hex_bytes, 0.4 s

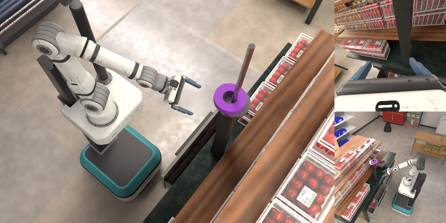R 74 1152 626, 82 55 -15, -30 19 -93, 110. Camera 2032, -3 90 45, 100 3 0

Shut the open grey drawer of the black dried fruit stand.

4097B4AA37F36B9861000
